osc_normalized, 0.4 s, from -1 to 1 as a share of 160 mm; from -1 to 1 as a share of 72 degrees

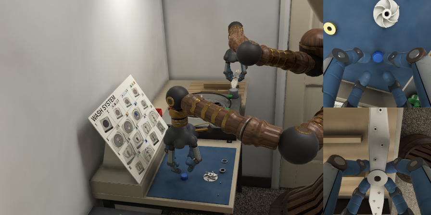R 466 -389 955, 0 1 -100, -63 78 1, 38, tips 0 -30 178, 28 5 176, 3 28 176, -29 -2 177. L 679 432 923, 0 0 -100, -87 50 0, 41, tips 0 30 179, 31 0 179, 0 -30 179, -31 0 179. Camera 507 1494 1679, 19 -88 -43, -98 -17 -10

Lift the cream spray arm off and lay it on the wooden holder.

[-0.012, -0.030, -0.301, 0.000, 0.000, 0.000, 0.77, 0.000, 0.000, 0.000, 0.000, 0.000, 0.000, 0.000, 0.000, 0.000, 0.000, 0.000, 0.000, 0.000, 0.000, 0.000, 0.000, 0.000, 0.000, 0.58, 0.000, 0.000, 0.000, 0.000, 0.000, 0.000, 0.000, 0.000, 0.000, 0.000, 0.000, 0.000]
